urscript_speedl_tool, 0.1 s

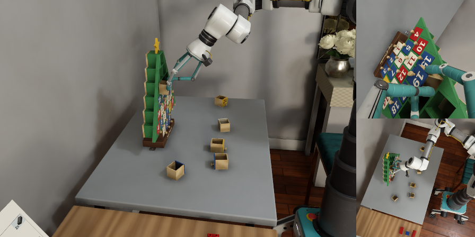R -39 414 1040, -58 81 8, -80 -59 12, 44, tips 0 30 179, 25 11 201, -25 12 202. Camera 653, -2 47 88, 100 5 0

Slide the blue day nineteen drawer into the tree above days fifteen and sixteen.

speedl(in_tool([0.003, 0.062, 0.028, 0.16, -0.11, 0.08]), a=5)
rq_move(213)
set_thumb([0.000, 0.000, 0.000])
set_index([0.000, 0.000, 0.000])
set_middle([0.000, 0.000, 0.000])
